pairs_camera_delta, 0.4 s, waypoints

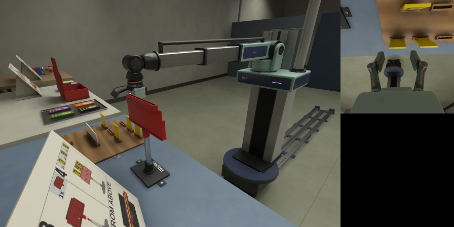R -142 11 787, 3 92 39, -63 -28 72, 65. Camera 419, -3 -92 -39

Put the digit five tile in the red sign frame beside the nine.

position x=+0 y=+18 z=+9 rotation rx=+0.1 ry=-0.2 rz=+0.2
